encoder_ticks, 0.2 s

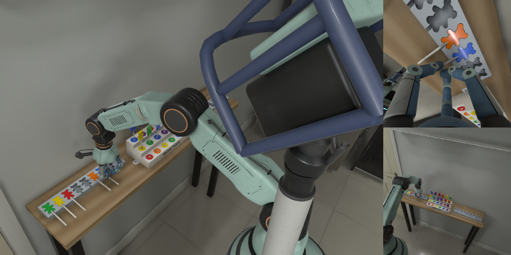R joints -11 48 71 -2 54 76, 599 122 41, 1 -1 -100, 45 -89 1, 12, tips 0 -17 146, -6 -4 134, -15 8 146. Torso joints 291. Base. Camera -62 537 908, 44 -63 -64, -77 -63 9
1918,2594,2857,2022,2662,2910,12,0,-17,146,-6,-4,134,-15,8,146,291,0,0,2048

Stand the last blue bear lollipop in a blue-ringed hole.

1917,2604,2843,2025,2669,2914,12,0,-18,147,-6,-4,134,-15,9,146,291,0,0,2048
